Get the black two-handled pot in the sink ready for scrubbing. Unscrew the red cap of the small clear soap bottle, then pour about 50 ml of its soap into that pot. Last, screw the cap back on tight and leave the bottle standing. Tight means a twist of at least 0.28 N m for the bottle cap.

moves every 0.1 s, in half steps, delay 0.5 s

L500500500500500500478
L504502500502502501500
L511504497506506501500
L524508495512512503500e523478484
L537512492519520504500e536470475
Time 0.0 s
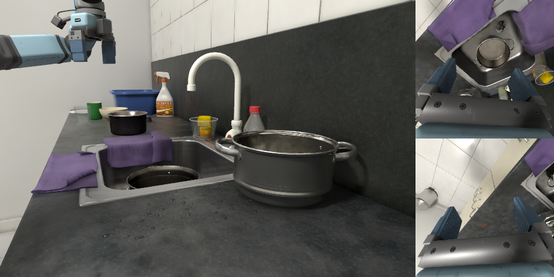C512 R393473334500600500535500594094e357443242 L425489438500600500535500594094e375471520

L546516490523524504500e541458466
L548516489523526504500
L549514492525526505500
L549514492525526505500
L550514490525526505500
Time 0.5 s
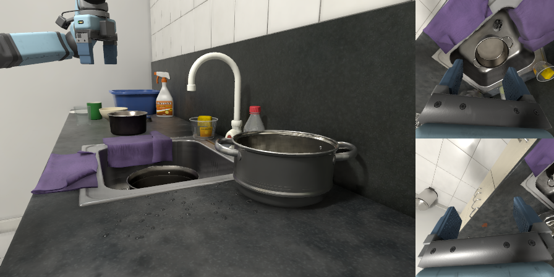C512 R393472334500600500535500594094e357443242 L429491438498600507541495591072e377468518

L550516490523526504500e539464453
L550516490523526504500
L550514490526526503500
L550514490526526503500
L552514491523526504500
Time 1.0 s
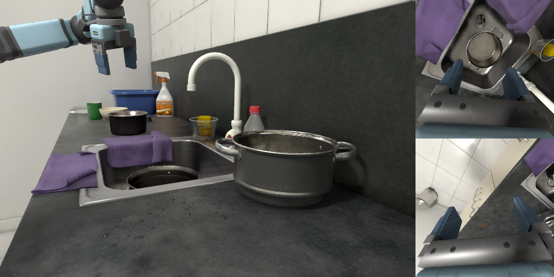C512 R393473334500600500535500594094e356443242 L444495435498595532565477572072e392455505

L551514493523526504500e530482453
L550514494525526505500e528482452
L551512495525526505500e527486453
L553514496525526505500e525490457
L552514498524528502500e523492458
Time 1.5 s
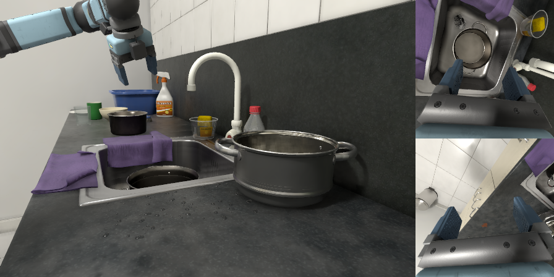C512 R393473334500600500535500594094e357442242 L456499432504586552580467550072e400449494

L551514500523528504500
L552512503525526505500
L554512504526526503500
L554514504523526504500e518510473
L553512505523526504500e519522483
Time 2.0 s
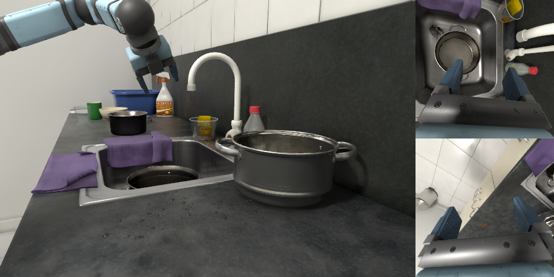C512 R393473334500600500535500594094e357443242 L472504431517570569591463516072e409444478

L553514508525526505500e518532492
L553514508525528505500e518538497
L554514506525528505500e515542502
L553514508523526504500e514544504
L553514508524526502500e512548507
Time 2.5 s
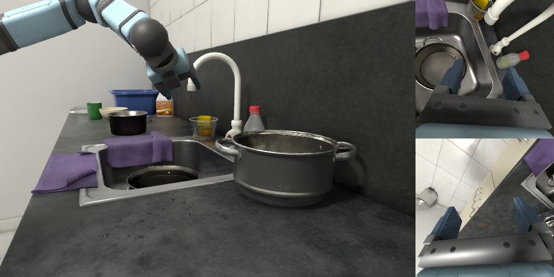C512 R393473334500600500535500594094e357443242 L486507431530556577593467487072e414445471

L553514508526528503500e510544506
L554514506525528505500e509542505
L553512505523526504500e507536504
L548512505521524503500e504530505
L544510505519522504500e504528505
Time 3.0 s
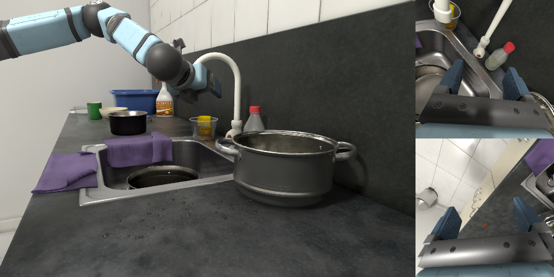C512 R393473334500600500535500594094e357443242 L501511433548539578588478458072e419456469

L533508503517518503500e503528506
L521506503511512502500e501520505
L511504502504506500500e500512504
L504500500
hold
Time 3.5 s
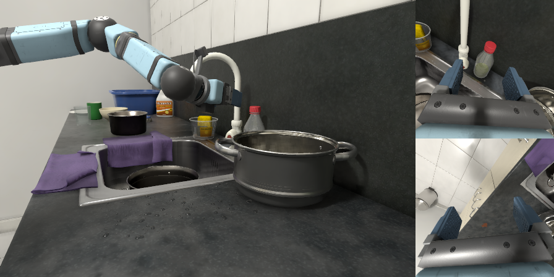C512 R393473334500600500535500594094e357443242 L515514435565525572575494434072e421466470

hold
L500502500
L508510507
L515522518
L524538530
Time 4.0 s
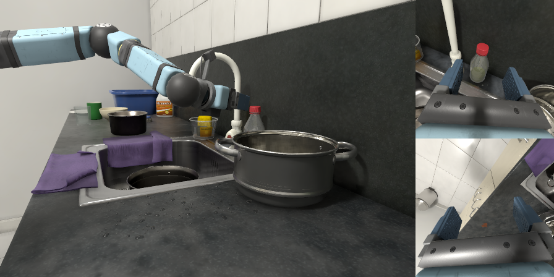C512 R393473334500600500535500594094e357443242 L519515436570521569570500429072e421471471

L534552541
L538556543
L537556540
L534554536
L532552533
L528544528
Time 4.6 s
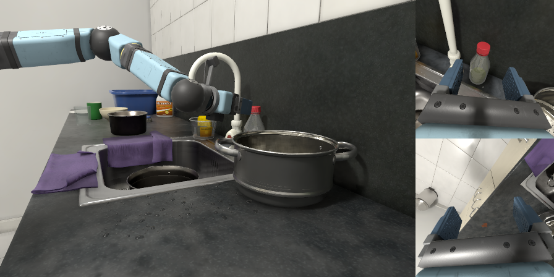C512 R393473334500600500535500594094e357443242 L522520439570521569570500429072e422474471

L524536523e509520480
L520530521
L518524517
L512518512
L508512507500498500500
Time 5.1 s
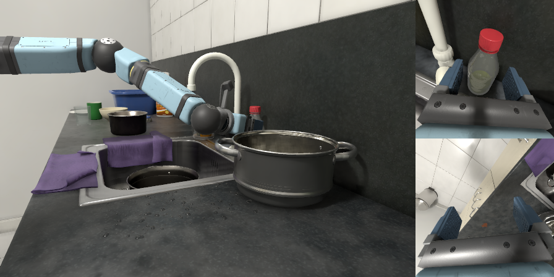C512 R393473334500600500535500594094e357443242 L533536451570521569570500429072e425485467

L502506504
hold
L499498502500500500476
hold
L500500500
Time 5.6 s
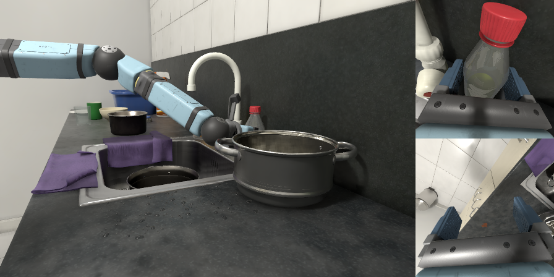C512 R393473334500600500535500594094e357443242 L538543456570521569570500429072e426489463

hold
hold
hold
hold
hold
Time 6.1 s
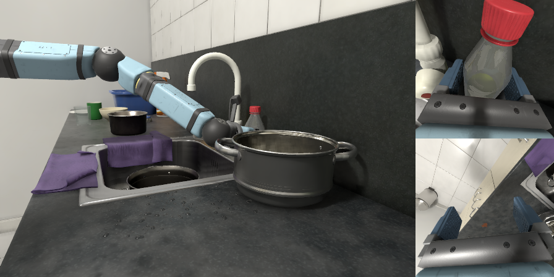C512 R393473334500600500535500594094e357443242 L538544456569521569571500429071e426489463

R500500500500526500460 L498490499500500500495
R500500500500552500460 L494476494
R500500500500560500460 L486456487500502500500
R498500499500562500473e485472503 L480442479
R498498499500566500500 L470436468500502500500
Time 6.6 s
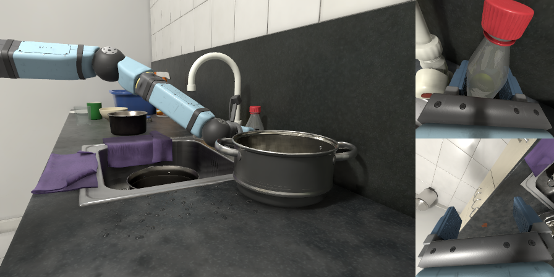C512 R393473334500600500535500594094e357443242 L538544456569521569571500429053e426489463

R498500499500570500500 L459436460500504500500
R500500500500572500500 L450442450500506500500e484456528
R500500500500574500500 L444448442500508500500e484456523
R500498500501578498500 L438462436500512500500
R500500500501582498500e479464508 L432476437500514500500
